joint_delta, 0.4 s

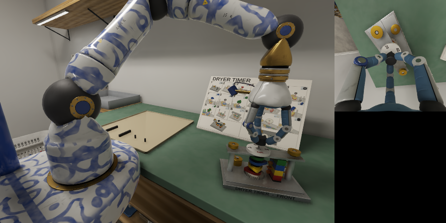R joints 8 38 -61 98 37 67 -41, 356 -360 137, 0 0 -100, 78 -63 0, 22, tips 0 -18 146, 17 10 146, -17 10 147. Torso joints 528. Base. Camera -96 -367 320, 79 55 -29, 57 -82 0

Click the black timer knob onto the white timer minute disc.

R500502503506502493498485t500503499i493498497m507497497 B500500500
